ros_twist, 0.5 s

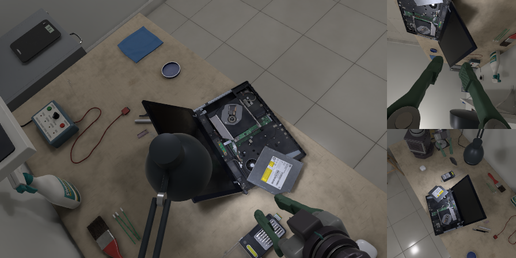R 321 -269 1085, 43 -51 -74, 80 60 4, 30. Camera 372 -196 1590, 17 -42 -89, -98 -3 -17

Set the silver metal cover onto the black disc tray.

twist: {linear: {x: -0.046, y: -0.066, z: -0.121}, angular: {x: 0.65, y: -0.65, z: -0.53}}
gripper: {position: 0.014}
